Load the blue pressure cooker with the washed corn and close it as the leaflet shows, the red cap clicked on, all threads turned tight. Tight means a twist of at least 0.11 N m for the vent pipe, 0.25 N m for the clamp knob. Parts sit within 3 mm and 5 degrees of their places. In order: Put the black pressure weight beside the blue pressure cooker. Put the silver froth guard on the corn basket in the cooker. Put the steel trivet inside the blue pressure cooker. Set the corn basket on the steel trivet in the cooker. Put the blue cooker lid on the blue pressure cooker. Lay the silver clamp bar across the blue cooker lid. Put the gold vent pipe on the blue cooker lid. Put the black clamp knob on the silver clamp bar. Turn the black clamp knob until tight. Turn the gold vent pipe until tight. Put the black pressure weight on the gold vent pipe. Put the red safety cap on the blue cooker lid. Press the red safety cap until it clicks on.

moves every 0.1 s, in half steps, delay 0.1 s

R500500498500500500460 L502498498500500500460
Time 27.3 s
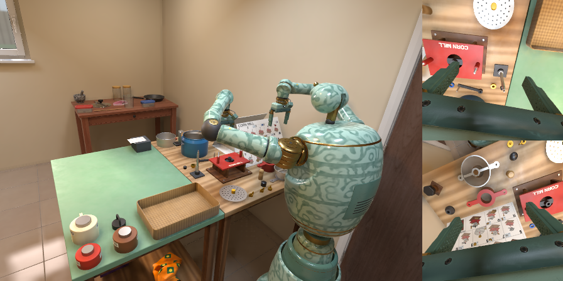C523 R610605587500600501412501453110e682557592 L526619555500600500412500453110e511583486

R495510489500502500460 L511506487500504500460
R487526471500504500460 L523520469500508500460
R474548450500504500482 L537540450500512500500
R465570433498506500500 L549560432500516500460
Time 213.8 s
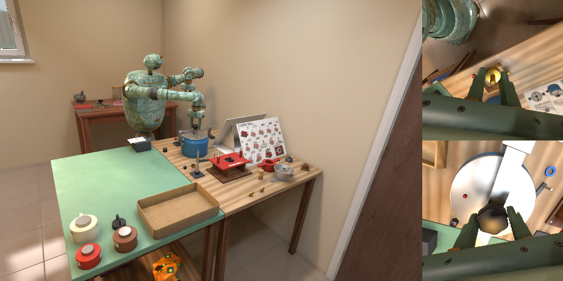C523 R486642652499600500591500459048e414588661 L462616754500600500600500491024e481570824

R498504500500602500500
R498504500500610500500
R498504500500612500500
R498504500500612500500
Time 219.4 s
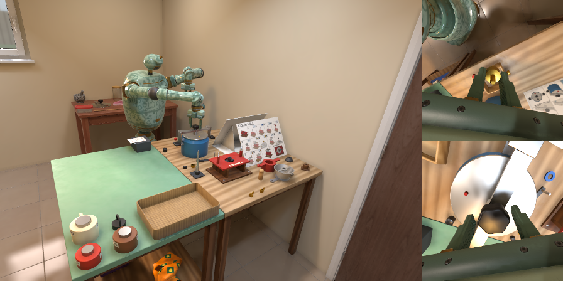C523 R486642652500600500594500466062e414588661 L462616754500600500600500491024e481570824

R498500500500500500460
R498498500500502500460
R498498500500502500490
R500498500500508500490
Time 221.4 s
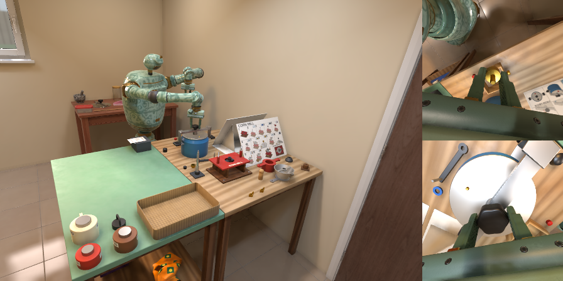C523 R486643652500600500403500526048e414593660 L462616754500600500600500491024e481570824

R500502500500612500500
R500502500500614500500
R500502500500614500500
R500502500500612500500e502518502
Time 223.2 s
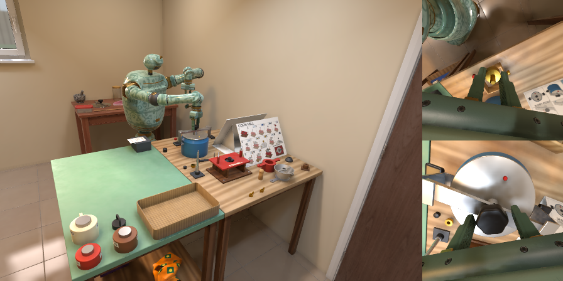C523 R486643652500600500538500592062e414597661 L462616754500600500600500491024e481570824

R500498500500428500500
R498498500500396500500
R498498500500388498500
R498498500500386498500
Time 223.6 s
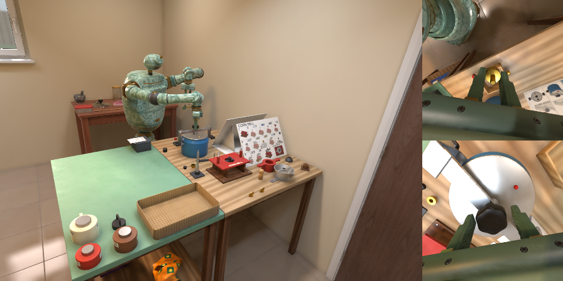C523 R486642652500600500481500598062e414596661 L462616754500600500600500491024e481570824

R498500500500386500500
R500500500500386500500
R500498500500388500500
R498498500500388500500
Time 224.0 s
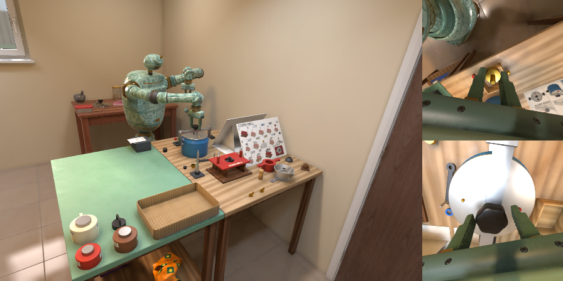C523 R486643652500600500413500549062e414594660 L462616754500600500600500491024e481570824

R498498500500386500500
R498498500500386498500
R500498502500388498500
R500500500500388500500
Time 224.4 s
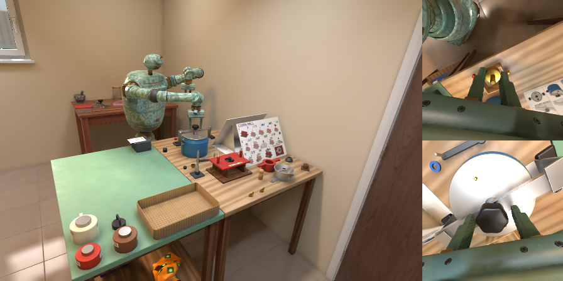C523 R486643652500600500406500466062e414592660 L462616754500600500600500491024e481570824

R500498500500386500500
R498498500500386500500
R498500502500386498500
R498500502500388498500
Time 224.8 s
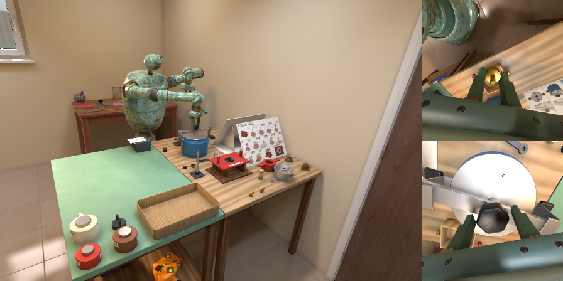C523 R486643652499600500466500406062e414590661 L462616754500600500600500491024e481570824

R498498500500388500500
R500498500500386500500
R500498500500386500500
R498498500500388500500e500502500
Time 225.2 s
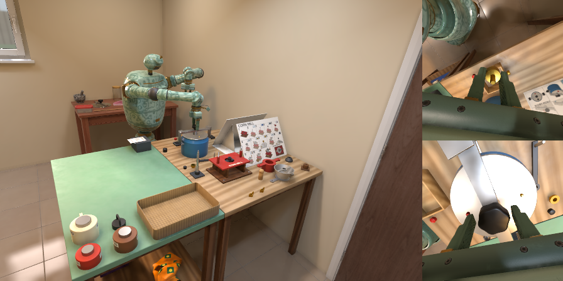C523 R486643652500600500549500413062e414588661 L462616754500600500600500491024e481570824

R498498500502388500500
R498500500502412500500
R500500500500458498500
hold
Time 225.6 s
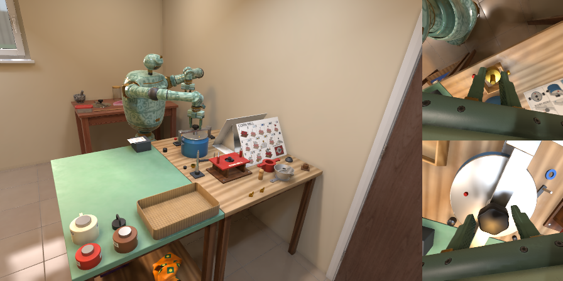C523 R486643652500600500593500463062e414588661 L462616754500600500600500491024e481570824

R498498500500500500500
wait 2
R500498502500500500460
R500498500500500500460
R498498500500500500460
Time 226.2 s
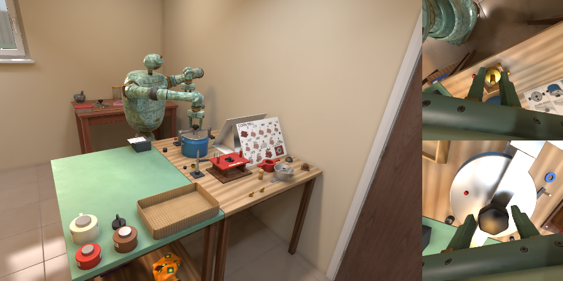C523 R486643652500600500595500468051e414588661 L462616754500600500600500491024e481570824

R498498500500500500490
R498500500500526500490
R498502500500572500490
R498504500500604500500
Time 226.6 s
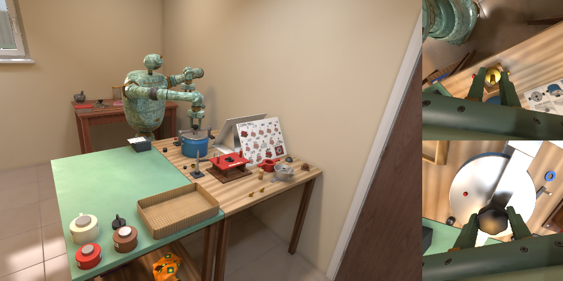C523 R486643652500600500592500460048e414588661 L462616754500600500600500491024e481570824

R498504500500612502500
R498504500500614502500
R496504500500614502500
R496504502500614502500
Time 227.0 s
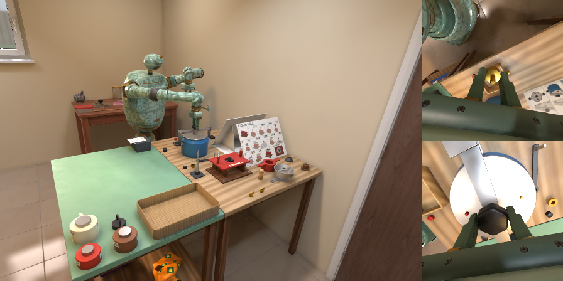C523 R486643652500600500533500406048e414589661 L462616754500600500600500491024e481570824

R496504502500614502500
R496504502502614502500
R498504502502614502500
R498504502502614500500
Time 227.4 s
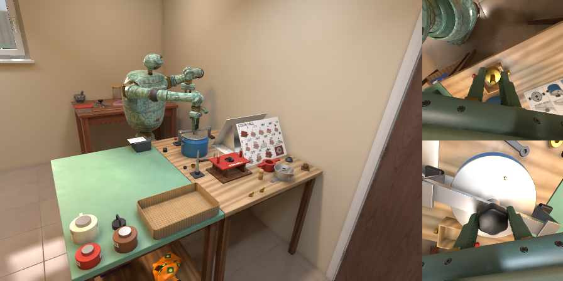C523 R486643652500600500450500414048e414590660 L462616754500600500600500491024e481570824

R498504502500614500500
R498504502500614500500e498518496
R498504504502614500500
R500504504502614500500
